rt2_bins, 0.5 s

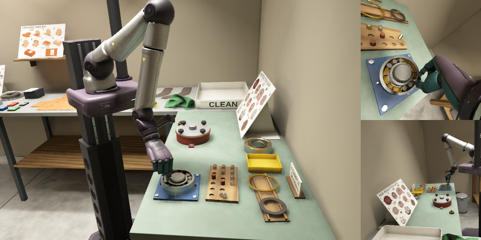R 415 42 925, 0 0 -100, 99 -11 0, 4, tips 15 32 124, 16 58 126, 7 45 63, -10 43 56, -22 42 50. Base. Camera 1113 -409 1461, -74 56 -37, 62 78 -6

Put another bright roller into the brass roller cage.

0 127 129 114 128 128 128 255 128 128 128 128 128 128 128 128 128 128 128 128 128 128 128 128 128 128
